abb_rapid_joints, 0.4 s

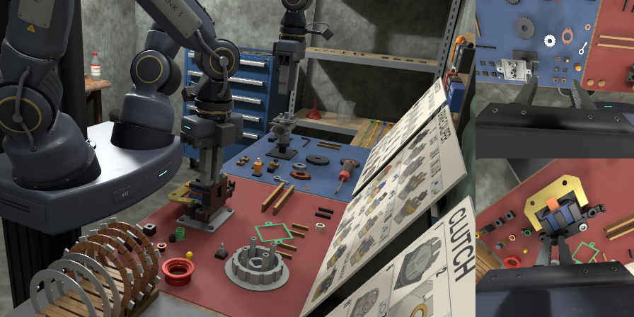R joints -35 29 -9 116 -19 46 -115, 366 -65 104, 0 0 -100, 41 91 0, 12. L joints 14 4 5 103 -21 71 -2, 380 332 224, 0 0 -100, 0 -100 0, 60. Torso joints 531. Base. Camera 687 -714 411, -36 87 -34, 91 40 8
T_ROB_R: MoveAbsJ [-35.4,28.9,-9.4,115.7,-18.6,46.4,-115.1], vmax, fine, tool0;
T_ROB_R: g_MoveTo 11.5;
T_ROB_L: MoveAbsJ [13.7,3.8,5.3,103.0,-21.2,71.2,-1.7], vmax, fine, tool0;
T_ROB_L: g_MoveTo 59.9;
Set_torso [531.1];
Set_base [0.0,0.0,0.0];

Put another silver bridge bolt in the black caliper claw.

T_ROB_R: MoveAbsJ [-47.0,30.5,-23.7,115.6,-9.0,45.1,-67.8], vmax, fine, tool0;
T_ROB_R: g_MoveTo 6.5;
Set_base [0.1,0.0,0.0];
